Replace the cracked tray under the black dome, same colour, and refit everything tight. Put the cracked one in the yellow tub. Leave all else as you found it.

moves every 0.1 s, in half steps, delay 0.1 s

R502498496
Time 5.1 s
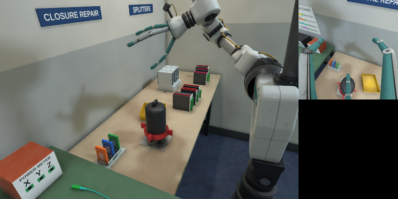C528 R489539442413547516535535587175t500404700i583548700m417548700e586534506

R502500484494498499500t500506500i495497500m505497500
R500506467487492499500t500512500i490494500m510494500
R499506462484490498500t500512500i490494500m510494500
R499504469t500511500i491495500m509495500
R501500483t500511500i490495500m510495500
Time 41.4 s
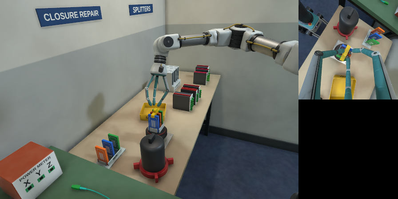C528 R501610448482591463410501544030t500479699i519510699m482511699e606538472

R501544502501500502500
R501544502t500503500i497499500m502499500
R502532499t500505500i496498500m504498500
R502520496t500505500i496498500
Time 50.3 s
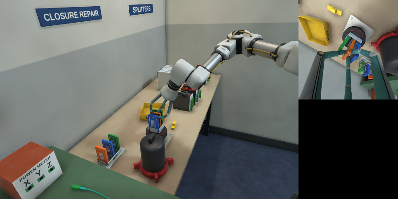C528 R503625446461588527455507411015t500486699i512507699m489507699e607544473

Ri482489492m516489493
Rt500516494i484488493m515489493
Ri486488493
Rm513488493
Ri486487493
hold
R501496497
Ri487487494m512487494
hold
Ri487486493
R501496497
Ri488485493m511486493
hold
R501488497
R501476497
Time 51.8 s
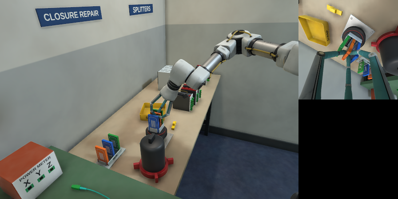C528 R503625446462588526455507411008t500487698i507505698m494505697e607545473

R501462497
R501450497i488485493m510486494
R502446496e504472500
R502444496
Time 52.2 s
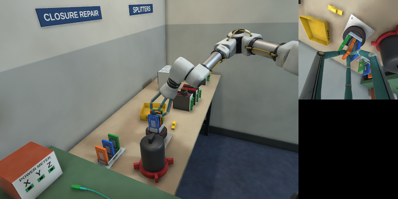C528 R503622446462589526455507411008t500486698i508505698m494505697e608543473

R502452496
R504472495
Ri489486494m509486494
R501500497
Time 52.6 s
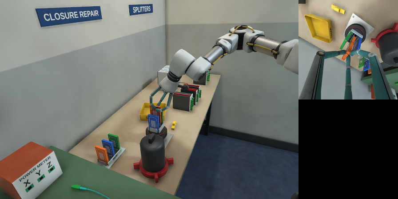C528 R503615446461588527455507411008t500486698i508504698m493504697e608539473

hold
hold
Ri491486494m508486495
hold
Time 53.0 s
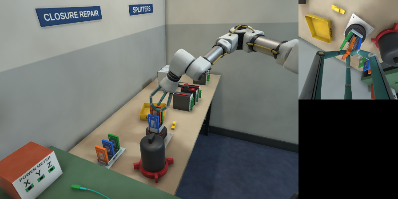C528 R503615446461588527455507411008t500486698i507504698m493504697e608539473

hold
R501470497
R501440497
R502406499501502502500
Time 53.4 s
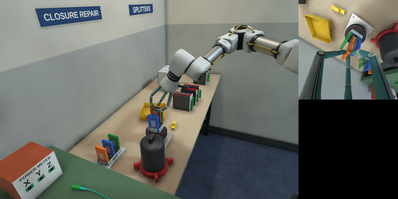C528 R503615446462588527455507411008t500486698i508504698m493504698e608539473

R502392503498504504500
R504402528489512512500t500518494i492485495m507486495
R504426562480522520500e574496519
R507466598474528526500e595520525
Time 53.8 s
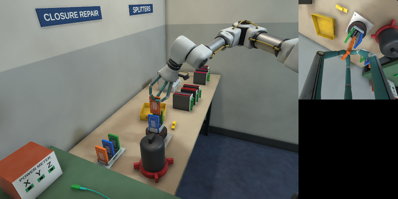C528 R503600447460588526453505412008t500486698i508504698m493504698e611534473

R506498623472532530500e605534525
R507522636473530532500
R508534640475530531500
R507538643475530531500
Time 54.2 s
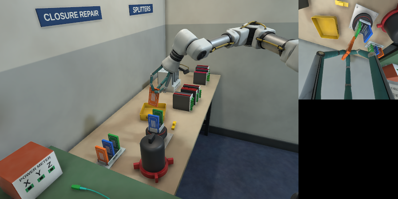C528 R503597460453586521442488419008t500485699i508504698m493503698e625537477

R508542640474530529500
R507552636473532532500
R507564632473532532500
R507578622473532532500
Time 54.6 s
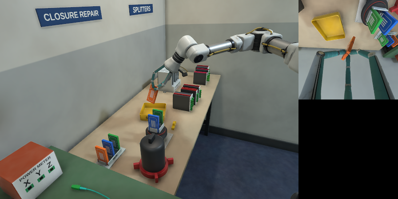C528 R503604485441579517433465435008t500485699i508503698m493503698e637545478

R506590613473532532500
R506602601473532532500e516540499
R507612591473532532500
R507610577475528528500
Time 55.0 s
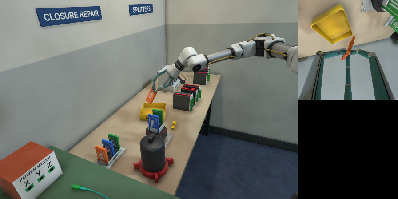C528 R503617504432571517431445454008t500485699i508503698m493503698e643552478

R506602561479524526500
R504576543484518520500
R505552526490512514500
R503528512494508509500
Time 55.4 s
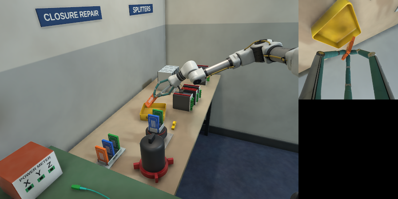C528 R503633515425563518434430471008t500485699i508503698m493503698e642559478

R503512505
hold
hold
hold
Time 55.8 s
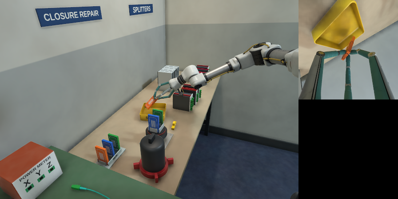C528 R503636517423561519436427475008t500485699i508503698m493503698e642562478

hold
R503520493
R504542495502502499500
R506558494
R502560496
